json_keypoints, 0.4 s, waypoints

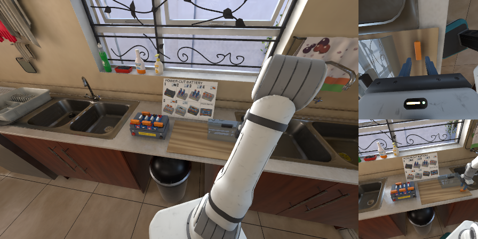R 356 -327 69, 1 1 -100, -91 41 0, 36. Base. Camera 4 127 673, 73 -19 -66, -26 -97 0
{"arm": {"points": [354.8, -328.5, 188.9, 381.1, -339.0, 69.0, 329.9, -316.0, 68.9]}, "base": [0.0, 0.0, 0.000]}

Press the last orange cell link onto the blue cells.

{"arm": {"points": [348.1, -338.2, 181.0, 374.0, -350.0, 61.1, 323.0, -326.7, 60.9]}, "base": [0.1, 0.0, 0.000]}
